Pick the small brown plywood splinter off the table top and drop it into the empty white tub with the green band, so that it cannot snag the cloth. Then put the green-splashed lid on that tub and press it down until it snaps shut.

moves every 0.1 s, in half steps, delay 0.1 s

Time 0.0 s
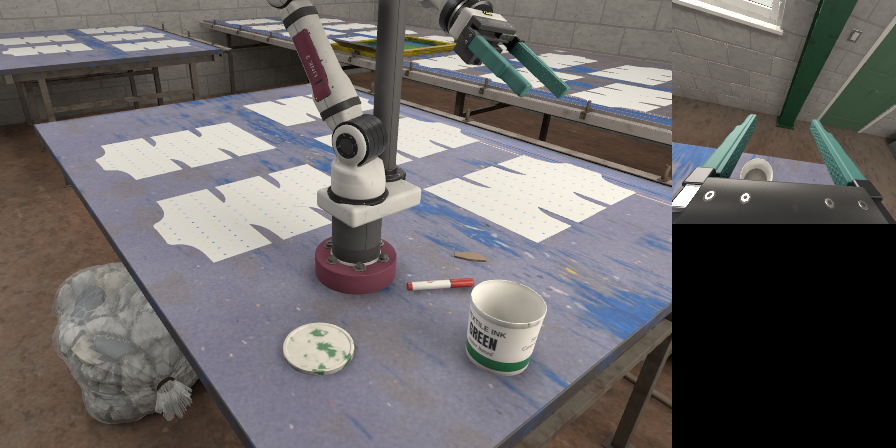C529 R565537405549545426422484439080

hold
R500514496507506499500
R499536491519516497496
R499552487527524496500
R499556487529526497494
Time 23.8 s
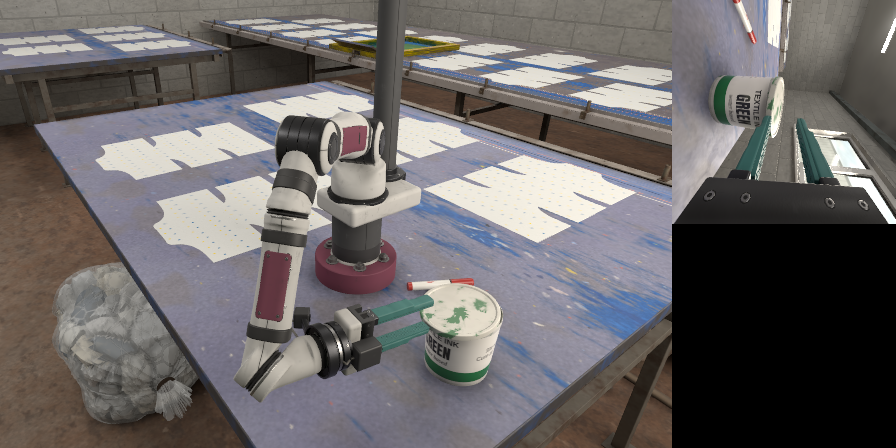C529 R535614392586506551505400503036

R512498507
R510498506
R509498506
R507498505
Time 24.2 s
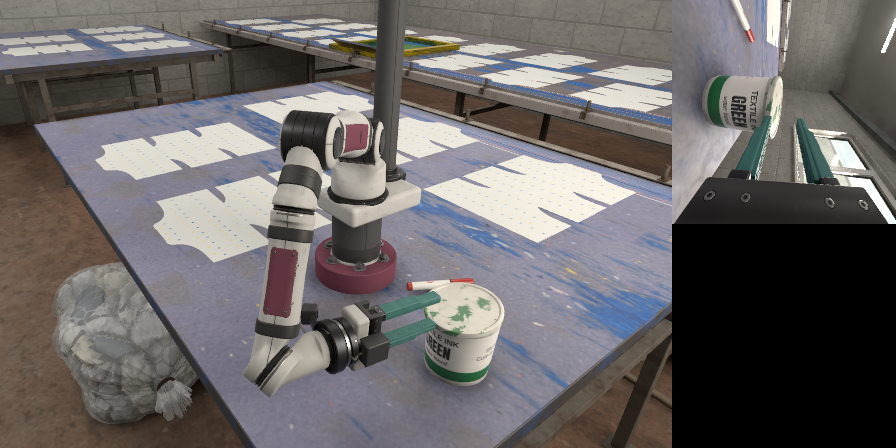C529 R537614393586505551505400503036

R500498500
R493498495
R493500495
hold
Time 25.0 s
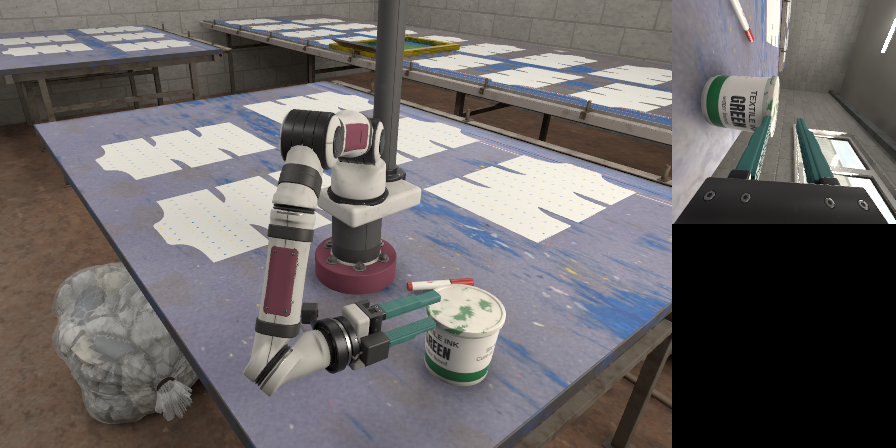C529 R537613393586506551505400503036

R517476511482500529500
R533494520481500531500
R543506526480500533500
R547510527480500535500
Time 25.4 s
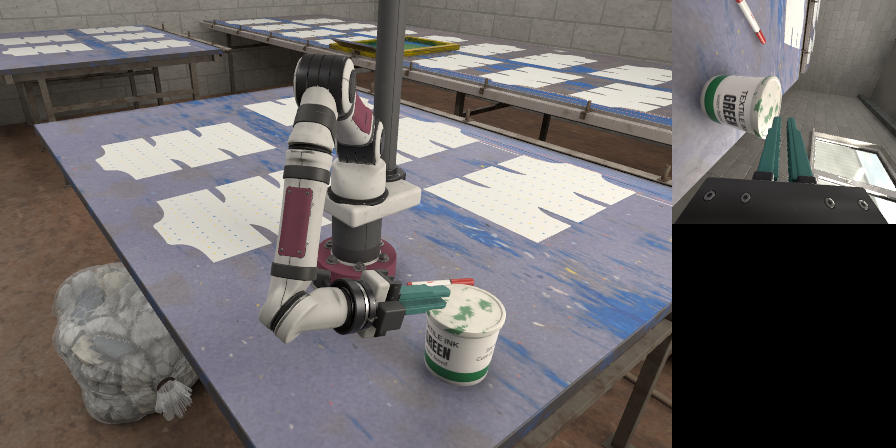C529 R542609396582530549525405516001

R545512527480500535500
R542512525483500532500
R529516518487500523500
R517518511493498512500
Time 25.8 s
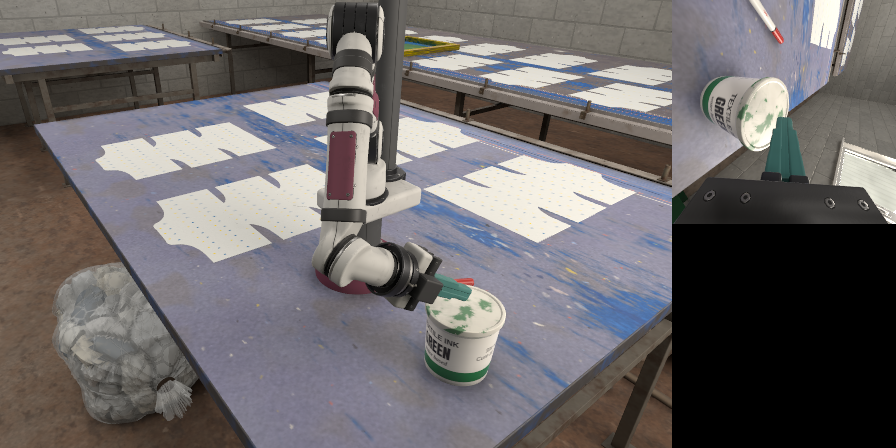C529 R550612401573554543546416527000

R507520505498498506500
R502518501
R500516500
R500514500
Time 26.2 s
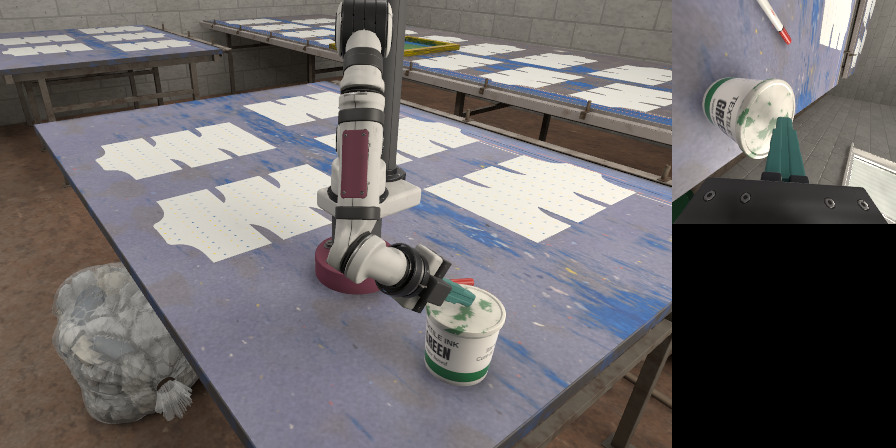C529 R552616402570557543549418529000

R500514500
R500516500
hold
hold
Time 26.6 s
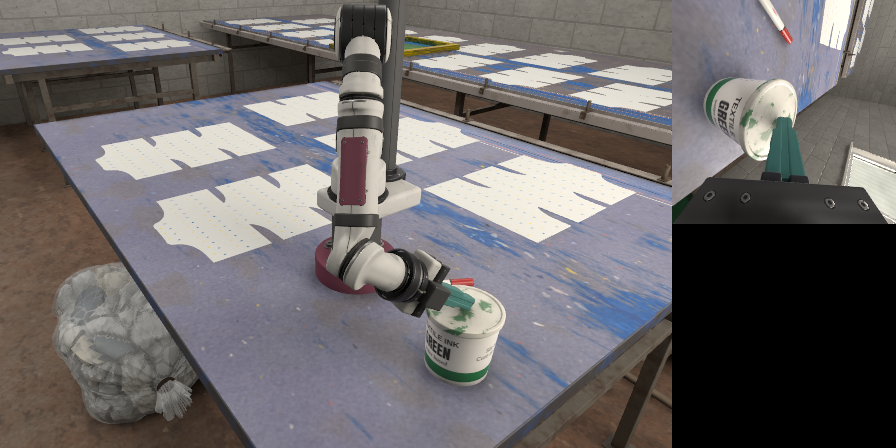C529 R552617402571556543548417529000

hold
R500492500
R496472499497500503533
R486454492
R475446486500500500540
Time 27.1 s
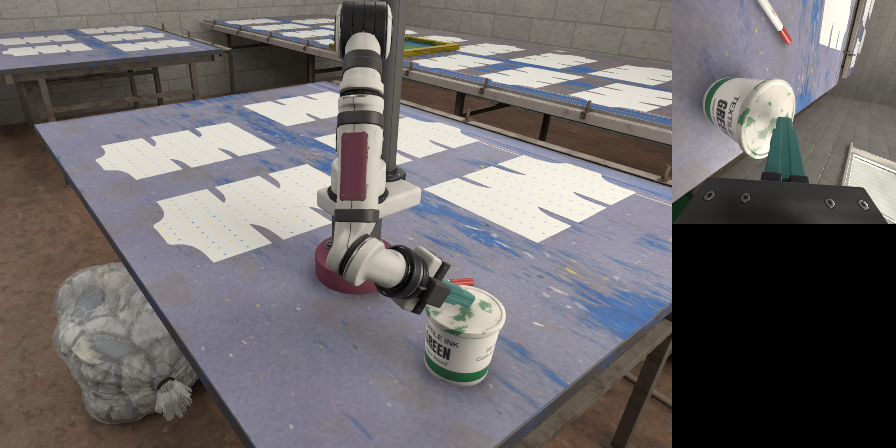C529 R552615402570557542549418529000

R467446480500500500540
R464450477500500500540
R464454477500500500528
R469458481
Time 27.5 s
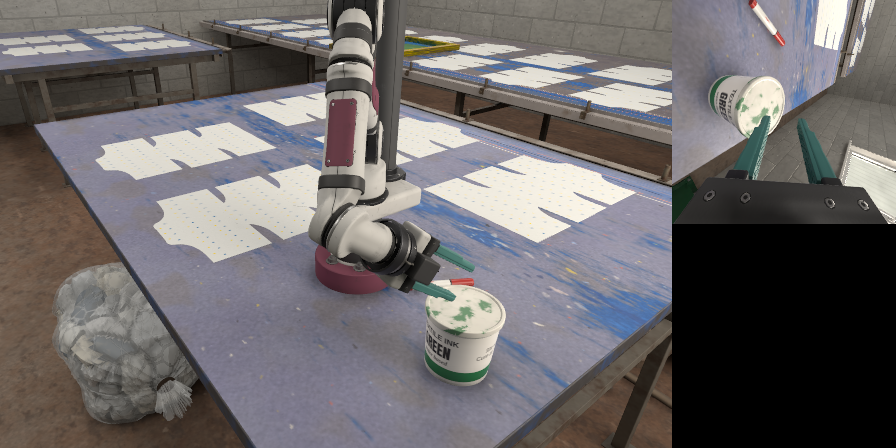C529 R545604398570558542550418530047

R479474487
hold
hold
hold
